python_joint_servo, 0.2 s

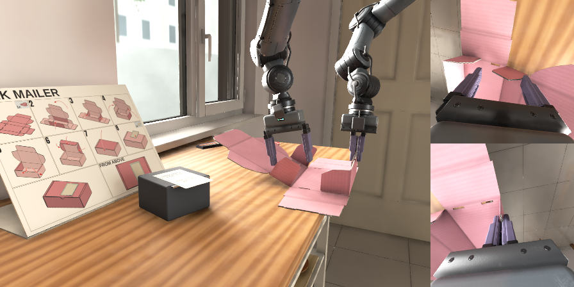R joints 58 28 -116 106 -45 -34 63, 259 -70 799, 0 17 -98, -100 -4 -1, 8. L joints 65 21 -107 78 -67 -6 59, 393 126 819, -22 -1 -98, 97 4 -22, 85. Torso joints 624. Base. Camera 135 974 1034, 49 -85 -20, -87 -50 0
right.servo_j([1.012, 0.490, -2.017, 1.846, -0.778, -0.595, 1.108])
right.gripper.move(0.008)
left.servo_j([1.140, 0.369, -1.864, 1.354, -1.165, -0.111, 1.032])
left.gripper.move(0.085)
torso.move(0.624)
base.move(0.000, 0.000, 0.000)

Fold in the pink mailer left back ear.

right.servo_j([1.011, 0.488, -2.016, 1.843, -0.781, -0.590, 1.110])
right.gripper.move(0.000)
left.servo_j([1.133, 0.436, -1.859, 1.526, -1.147, -0.225, 1.117])
